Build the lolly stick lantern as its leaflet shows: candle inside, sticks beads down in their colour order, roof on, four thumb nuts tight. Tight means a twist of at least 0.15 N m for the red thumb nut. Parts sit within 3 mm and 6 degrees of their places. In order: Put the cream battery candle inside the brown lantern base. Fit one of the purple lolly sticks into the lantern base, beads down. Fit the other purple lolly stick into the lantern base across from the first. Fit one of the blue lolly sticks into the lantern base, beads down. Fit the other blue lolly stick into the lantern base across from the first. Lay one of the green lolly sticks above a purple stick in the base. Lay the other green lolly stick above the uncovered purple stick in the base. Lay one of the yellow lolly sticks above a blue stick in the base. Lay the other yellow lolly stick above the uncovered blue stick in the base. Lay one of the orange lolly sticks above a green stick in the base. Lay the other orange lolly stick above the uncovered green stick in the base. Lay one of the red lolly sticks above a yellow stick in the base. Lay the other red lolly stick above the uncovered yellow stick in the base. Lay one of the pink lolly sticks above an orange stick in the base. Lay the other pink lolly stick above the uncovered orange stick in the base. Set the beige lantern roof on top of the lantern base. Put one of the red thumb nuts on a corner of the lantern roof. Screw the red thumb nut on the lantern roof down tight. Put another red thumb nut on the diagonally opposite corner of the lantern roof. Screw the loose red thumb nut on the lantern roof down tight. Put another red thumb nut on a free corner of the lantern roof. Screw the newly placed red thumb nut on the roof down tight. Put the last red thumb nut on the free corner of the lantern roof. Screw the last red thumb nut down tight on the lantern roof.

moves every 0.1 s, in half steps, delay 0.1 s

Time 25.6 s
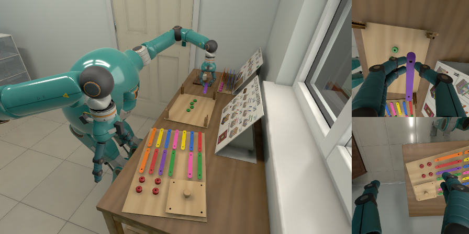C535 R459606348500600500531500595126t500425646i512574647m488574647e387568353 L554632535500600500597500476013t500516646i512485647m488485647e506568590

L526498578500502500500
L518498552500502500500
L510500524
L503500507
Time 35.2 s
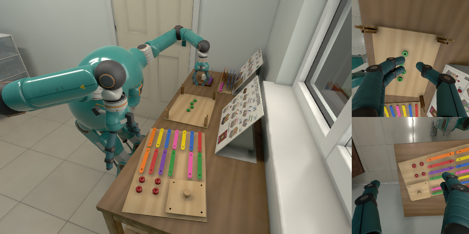C535 R463606358500600500531500595126t500425646i512574647m488574647e391568363 L543634535501600500597500477023t500521646i512481647m488480647e508570603

L462498401500498502500e549486434
L460500401498498502500
L462500403498496500500
L460500401
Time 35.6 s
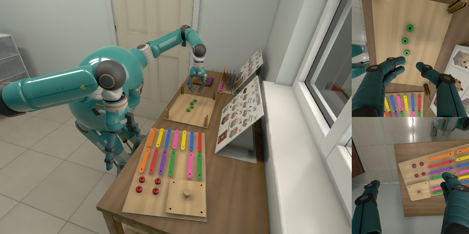C535 R463606358500600500531500595126t500425646i512574647m488574647e391568363 L534634513500600500598500479023t500521646i512481647m488480647e519566588

L462500401500498500500e538488408
L462500401500498502500e531486402
L460500401e525490401
L460500401498496500500e517492399
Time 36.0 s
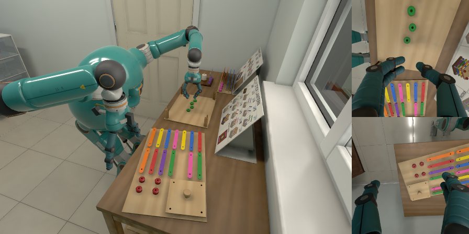C535 R463606358500600500531500595126t500425646i512574647m488574647e391568363 L526634491500600501598501481023t500521646i512481647m488480647e528564567

L462500401
L462504403500498500500
L462508403500498500500
L462514403498496500500
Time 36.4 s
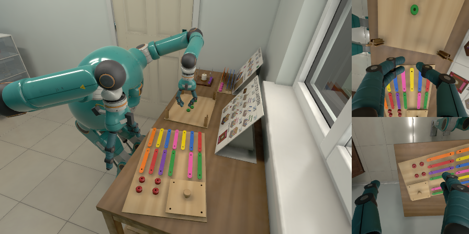C535 R463606358500600500531500595126t500425646i512574647m488574647e391568363 L517634469500600501599500483023t500521646i512481647m488480647e530563544

L462520403
L463526405498498500500
L463530405e474520403
L463534407498498500500e467518408
